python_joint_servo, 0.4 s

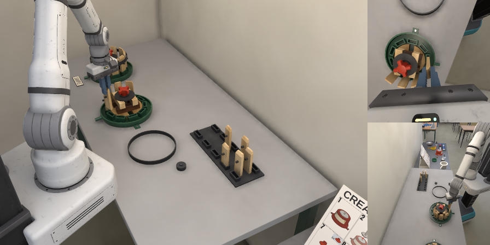R joints -33 28 118 0 35 -51, 443 253 147, -1 0 -100, -99 11 1, 8. Torso joints 548. Base. Camera -313 -759 896, 62 51 -60, 62 -78 -2
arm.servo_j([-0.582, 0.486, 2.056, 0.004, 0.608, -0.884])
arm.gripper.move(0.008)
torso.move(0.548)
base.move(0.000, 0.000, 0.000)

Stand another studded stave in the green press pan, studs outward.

arm.servo_j([-0.585, 0.508, 2.057, 0.009, 0.582, -0.884])
arm.gripper.move(0.000)
